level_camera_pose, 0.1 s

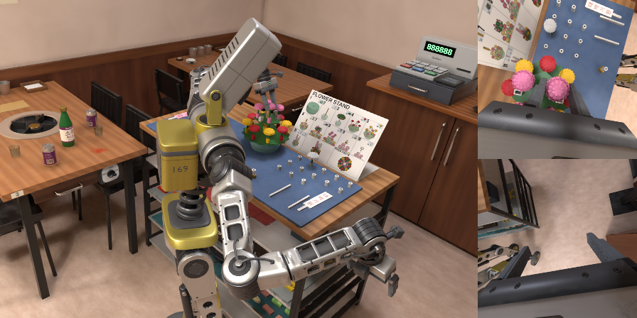R 393 782 776, 31 91 29, 69 0 -73, 110. L 200 754 1764, 32 91 -27, -68 2 -73, 41. Base. Camera 1000, 4 51 86, 100 -7 0
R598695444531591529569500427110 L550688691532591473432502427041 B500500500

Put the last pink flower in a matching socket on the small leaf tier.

L550690691532591472432502427031
